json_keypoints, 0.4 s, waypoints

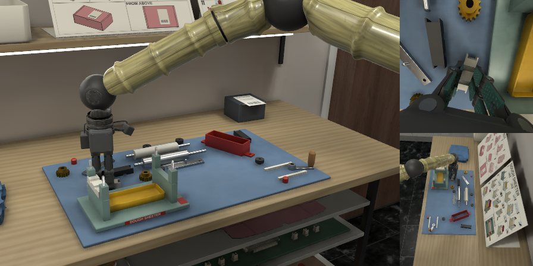R 783 -742 33, 0 0 -100, -5 100 0, 23. Base. Camera 748 290 562, -19 -91 -37, -98 19 3
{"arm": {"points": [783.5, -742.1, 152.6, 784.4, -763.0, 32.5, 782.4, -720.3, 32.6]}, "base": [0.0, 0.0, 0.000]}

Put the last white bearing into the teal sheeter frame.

{"arm": {"points": [745.4, -717.3, 213.8, 740.1, -733.6, 93.8, 750.8, -701.5, 93.7]}, "base": [-0.1, 0.0, 0.000]}
